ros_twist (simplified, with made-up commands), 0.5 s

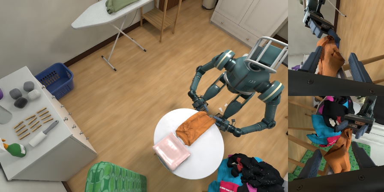R 369 -43 700, 20 95 -22, -39 29 87, 64. L 368 66 710, 7 -95 -30, 12 31 -95, 57. Base. Camera 1215 -14 2134, -34 -33 -88, -73 68 2

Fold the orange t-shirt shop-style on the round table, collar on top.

right_twist: {linear: {x: 0.002, y: 0.002, z: 0.013}, angular: {x: 0.04, y: 0.20, z: -0.04}}
right_gripper: {position: 0.040}
left_twist: {linear: {x: 0.001, y: -0.001, z: 0.003}, angular: {x: 0.00, y: 0.00, z: 0.00}}
left_gripper: {position: 0.036}
cmd_vel: {linear: {x: 0.000, y: 0.000}, angular: {z: 0.000}}
